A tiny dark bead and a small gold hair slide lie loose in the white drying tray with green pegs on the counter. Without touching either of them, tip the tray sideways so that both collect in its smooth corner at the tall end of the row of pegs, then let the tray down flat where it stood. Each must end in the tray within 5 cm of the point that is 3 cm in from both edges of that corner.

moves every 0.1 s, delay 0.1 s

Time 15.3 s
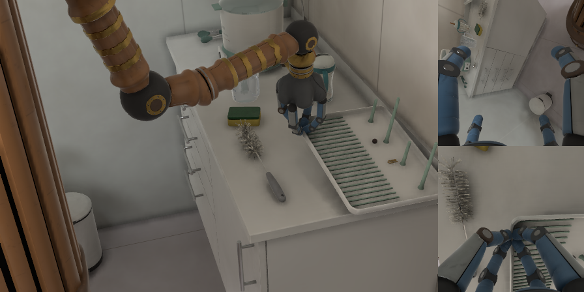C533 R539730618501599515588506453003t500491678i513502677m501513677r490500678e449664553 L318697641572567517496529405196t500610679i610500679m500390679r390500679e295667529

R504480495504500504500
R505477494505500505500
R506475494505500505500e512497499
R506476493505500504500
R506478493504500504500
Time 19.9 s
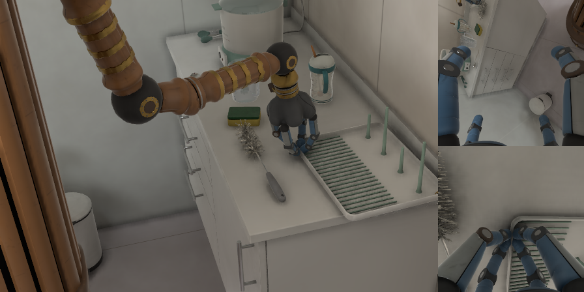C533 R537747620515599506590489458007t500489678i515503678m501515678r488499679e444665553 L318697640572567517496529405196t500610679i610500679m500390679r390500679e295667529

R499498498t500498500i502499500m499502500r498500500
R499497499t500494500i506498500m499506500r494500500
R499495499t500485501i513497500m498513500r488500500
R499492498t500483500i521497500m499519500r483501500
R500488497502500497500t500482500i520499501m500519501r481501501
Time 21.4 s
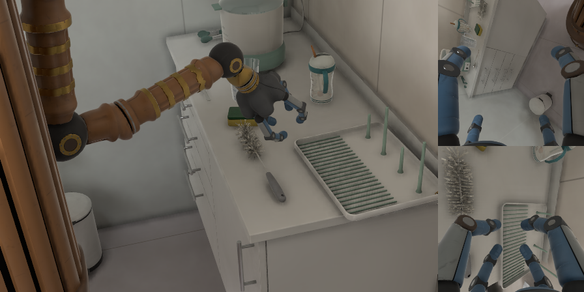C533 R526716609551578536582468453060t500460679i540500679m500540679r460500679e408668526 L318697640572567517496529405196t500610679i610500679m500390679r390500679e295667529

R476479488511499488500
R481485490508500491500
R488490493506500493500
R494496497
hold
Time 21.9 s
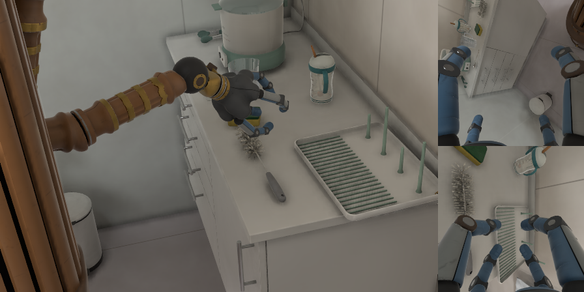C533 R517707605563562547576461448060t500460679i540500679m500540679r460500679e388662512 L318697640573567517496529405196t500610679i610500679m500390679r390500679e295667529

hold
hold
hold
hold
hold
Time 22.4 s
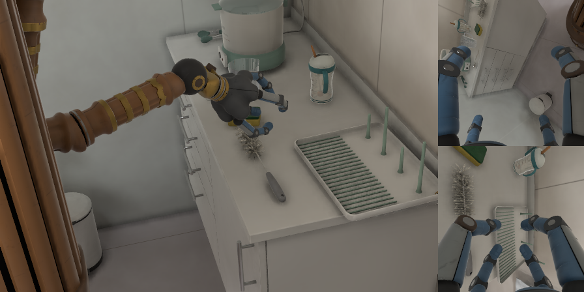C533 R517707605563561547576461448060t500460679i540500679m500540679r460500679e388662511 L318697640572567517496529405196t500610679i610500679m500390679r390500679e295667529

hold
hold
hold
hold
hold
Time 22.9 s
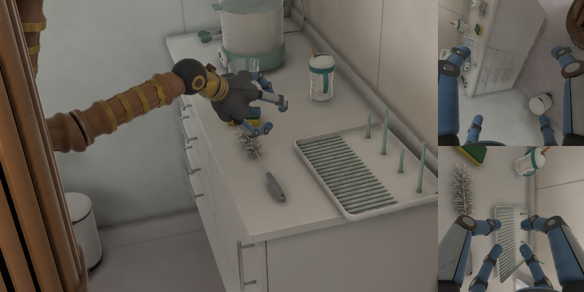C533 R517707605563562547576461448060t500460679i540500679m500540679r460500679e388662511 L318697640572567517496529405196t500610679i610500679m500390679r390500679e295667529

done
